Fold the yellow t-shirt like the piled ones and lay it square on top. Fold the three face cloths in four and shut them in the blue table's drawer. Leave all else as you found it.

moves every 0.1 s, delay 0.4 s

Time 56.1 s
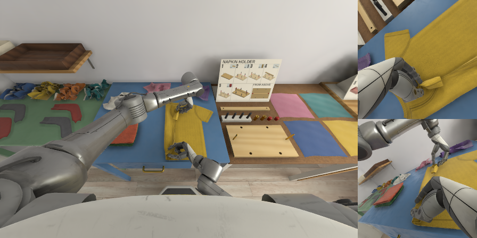C555 R488657309408539500500499600009t516532634i517569636m507547580r489543571e594639219 L501657382433574500426433500014t516465634i525435635m507434635r488433631e453590326 E500554

R504498500500500498500t500496500i500504500 L503496498t499504500i500496500m500496500r500496500
R509496499500500496500t500499500i500501500 L507494499501500499500t500502500i500498500m500499500r500498500
R514494499500500495500t500497500i500504500 L512492499501500498500t499504500i500496500m500495500r500495500
R517493499500500495500t500499500i500501500 L515491499500500498500t500501500i500499500m500499500r500499500
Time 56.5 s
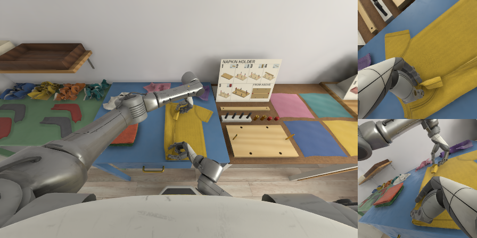C555 R488657309408539500500499600013t515530634i516571636m507547580r489543571e594639219 L501657382433574500426433500020t516467634i525432635m507431635r488431631e453590326 E500554

R519492499501499495500t499496500i499504500e523490509 L515490499500500497500t499504500i500496500m500495500r500496500
R519490500502499493500t499494500i499507500e525489512 L513489498500500496500t500501500i500499500m500499500r500499500
R518488500503498490500t499494500e525488515 L510487498500500493500t499505500i500495500m500496500r500496500
R516487500504497488500 L507486498500500491500t500502500i500499500m500499500r500499500
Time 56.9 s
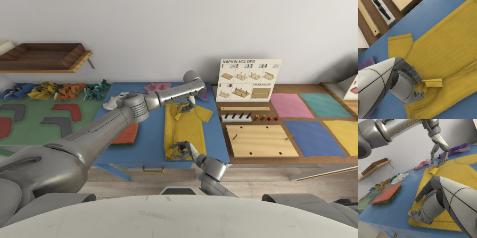C555 R493656309410544500500500600017t515527634i517574636m507547580r489544571e598637219 L505655382434575500425434499027t515471634i525428635m507428635r488427631e455589326 E500554

R515486500505496488500 L506485497500500491500t499505500i500496500m500496500r500496500
R515486500505496489500 L506485496500500491500t500501500i500499500m500499500r500499500
R516486500504496490500 L506484496500500492500t499504500i500496500m500496500r500496500
R516485499504497490500 L505485495500500492500t500501500i500499500m500499500r500499500
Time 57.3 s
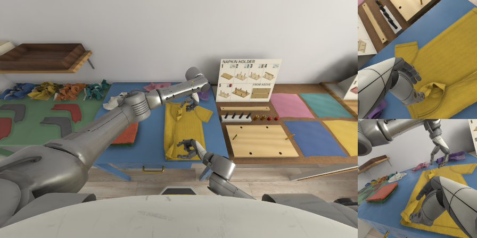C555 R501652309416554500498497600026t514522634i516580636m507547580r489544571e607633223 L510650381440580500420440499034t515474634i525424635m507424635r488424631e456588327 E500554

R515485499504497490500 L505484495500500493500t499503500i500497500m500497500r500497500
R514486499504497491500 L504485496500500494500
R508491500 L502490497500500496500
R502496500501499498500
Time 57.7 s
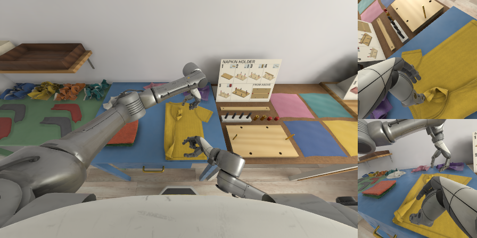C555 R509647309426567500491491599027t514521634i516581636m507547580r489544571e617627230 L514644380450587500413450500040t514477634i525421635m507421636r488421631e451588327 E500554

R499499499 L499499499
hold
hold
hold
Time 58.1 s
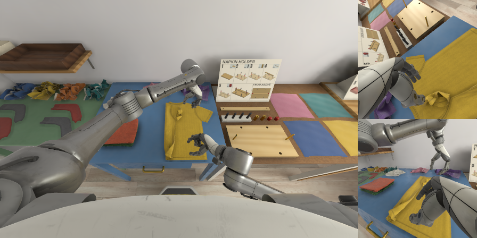C555 R514643309433574501487488598027t514521634i516581636m507547580r489544571e623622235 L516640379457590500410457500044t514479634i525419635m507419636r488419631e447589327 E500554

hold
R498499499
hold
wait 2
R493499505500496495500t500498500i501502500 L494499500500502496500t500502500i500498500m500498500r501498500
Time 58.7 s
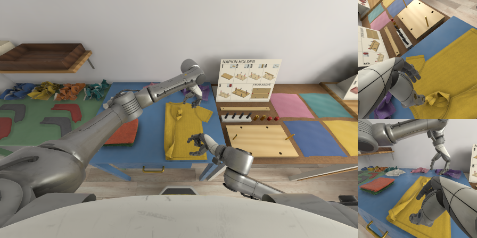C555 R514643309433574501487487598027t514521634i516581636m507547580r489544571e624622235 L516640379457590500410457500044t514479634i525419635m507419636r488419631e447589327 E500554

R486499511500491490500t500499500i501500500 L488500502499503491500t500501500i500499500m500499500r501499500
R483498515500489487500t499497500i500503500 L484502504498503489500t499504500i500496500m500496500r500496500
R484498514500489487500t500499500i499500500 L485502504498503490500t500501500i500499500m500499500r500499500
R485498512500490487500t499496500i499504500 L487501501499504490500t499504500i500496500m500496500r500496500
R486499511500490487500t500499500i500501500e490485559 L488501501499504490500t500501500i500499500m500499500r500499500
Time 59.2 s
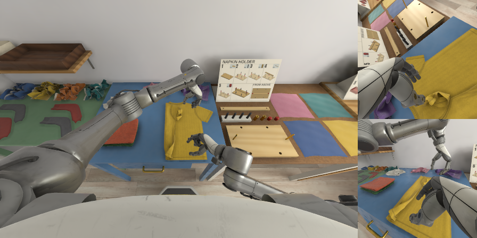C555 R513643310435576499485488598028t514520634i516581636m507547580r489543571e623622239 L515640379459591501409459501045t514480634i525419635m507419636r488418631e446589328 E500554

R485499511500489487500t499496500i500504500e488483557 L488502501499504490500t499504500i500496500m500496500r500496500
R485499512500489487500t500499500i500501500e484483553 L488502503499504490500t500501500i500499500m500499500r500499500
R485500511500489488500t499496500i500504500 L488502502498503490500t499504500i500496500m500496500r500496500
R486500510500489488500t500499500i500501500 L488502502498503490500t500501500i500499500m500499500r500499500
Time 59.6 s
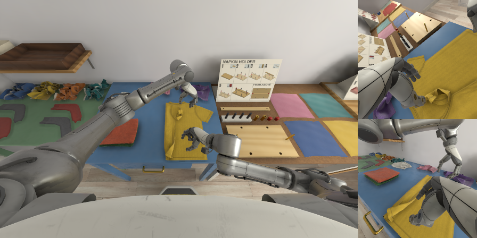C555 R507643315451586490468492594031t513518634i516583636m507547580r489543571e621619263 L511641381473596500404473506050t513482634i525416635m507416636r489416631e437593325 E500554

R487500509500490488500t499496500i500504500 L489502501499504490500t499504500i500496500m500496500r500496500
R488500508500490487500t500499500i500501500 L490503501499504490500t500501500i500499500m500499500r500499500
R488501507500489487500t499495500i500505500 L491503501499503490500t499504500i500496500m500496500r500496500
R489501507500489488500t499498500i500502500 L491503501499503490500t500501500i500499500m500499500r500499500
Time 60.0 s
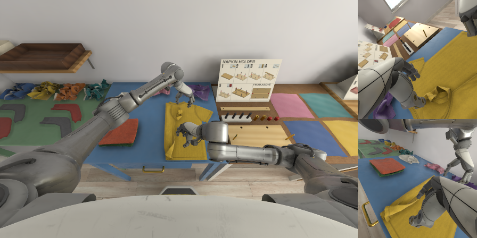C555 R502644320469594484452500588035t513515634i516586636m507547580r489543571e615612285 L507642382488599499401488512056t513485634i525413635m507413636r489413631e431596323 E500554

R490501506500490488500t499495500i500505500 L492503501498504490500t499504500i500496500m500496500r500496500
R491501504500490488500 L493503500498504490500t500502500i500499500m500499500r500498500
R492501503500489487500t499494500i500506500 L494504500499503490500t499505500i500495500m500495500r500495500
R493503502500490488500 L494505499499503491500t500502500i500498500m500498500r500498500
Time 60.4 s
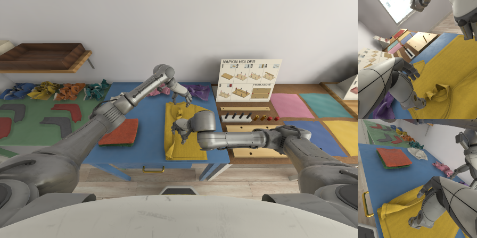C555 R498645324490598480440510580040t512512634i516590636m507547580r489543571e606605301 L503644383502600498402503517062t512488634i525410635m507410636r489410631e427598321 E500554

R492508503500493492500t499496499i500504499 L493511499499503493500t499504500i500495500m500495500r500496500
R492516503500496495500 L493519499500502496500t499504500r500496500
R493523502i500501500e490506500 L494526499
R496526501 L496528499500500500500
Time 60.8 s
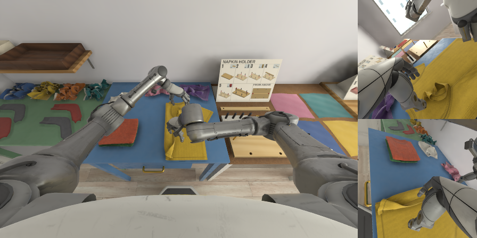C555 R495646326511597480431522569048t511507634i516595636m507547580r489543571e596598313 L501646383517598495404518522069t512491634i525407635m507407636r489406631e425601319 E500554

R498518500 L499518498
L500505498
hold
hold
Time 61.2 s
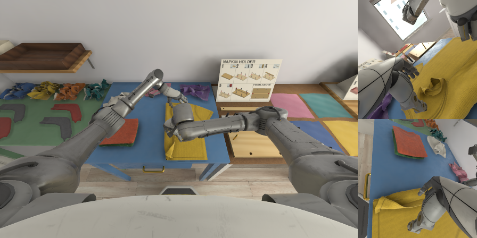C555 R492652327521596481429528564054t511503634i516599635m507547580r489543571e589598316 L499653384524597494406525525078t511496634i525402635m507402636r489401632e427603318 E500554

hold
L500499499
R501499500
L501499499
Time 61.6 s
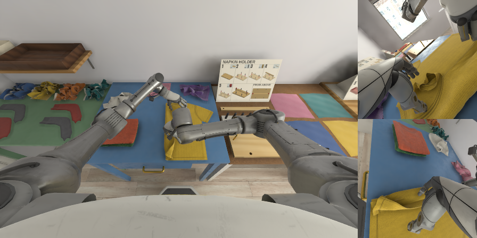C555 R492657328521596481429528564054t511503634i516599636m507547580r489543571e588600315 L498658383524597494406525525079t511497634i525402635m507402636r489401631e428604318 E500554

hold
hold
hold
R501500493 L505499497
R503500487 L510500495
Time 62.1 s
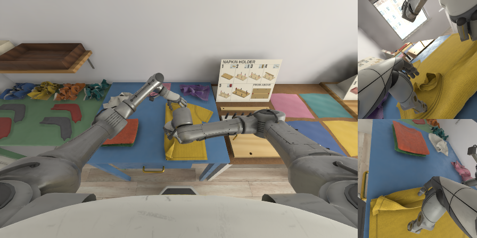C555 R492657328521596481429528564054t511503634i516599636m507547580r489544571e589600315 L498658384524597494406525525079t511497634i525402635m507402636r489401631e428604318 E500554

R504500484 L512500493
R504500484 L513499493
R504501485500499500500 L513499494
R504501485 L512500494
R505501485 L512500494
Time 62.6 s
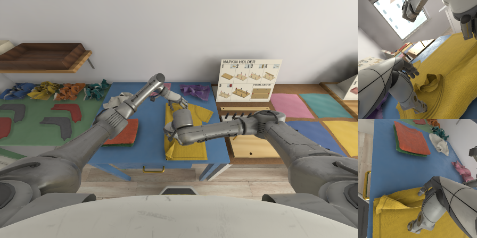C555 R492657325521596481429528564054t511503634i516599636m507547580r489544571e589601314 L500659383524597494406524525079t511497634i525402635m507402636r489401631e430604317 E500554

R505501485 L512499494
R506500486 L512499493e504500502
R507500486 L512499493e504500501
R507500486 L512499494
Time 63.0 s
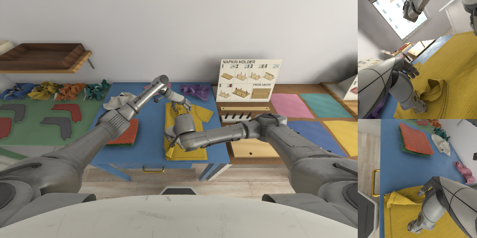C555 R494658320521596482428528564054t511503634i516599636m507547580r489544571e591603312 L506659381524597494406524525079t511497634i525402635m507402636r489401631e431606317 E500554

R507500487 L512499493
R508500487 L512500493
R509500487 L511500494
R510500488 L511499494
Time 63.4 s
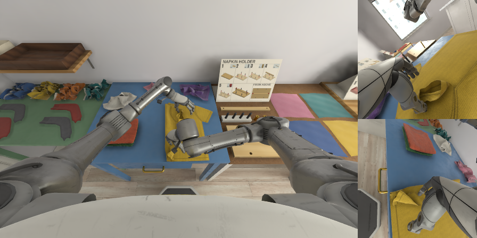C555 R497658314520596482428527564054t511503634i516599636m507547580r489544572e594605309 L511659379523597494406524525079t511497634i525402635m507402636r489401631e432606317 E500554

R510500488i501499499 L511499494
R510500488 L511499494
R511500489e511497495 L511499494
R511500490 L511499495
